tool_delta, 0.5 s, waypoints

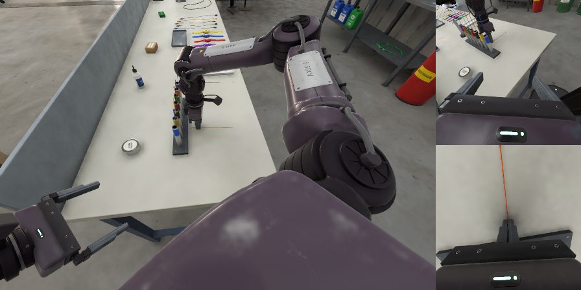R -84 538 500, -1 100 0, -1 0 -100, 1. L -246 382 110, 50 56 66, 68 23 -70, 110. Camera 550, 0 80 59, 100 0 0

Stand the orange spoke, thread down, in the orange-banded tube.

R500495474499495499499 L500499501
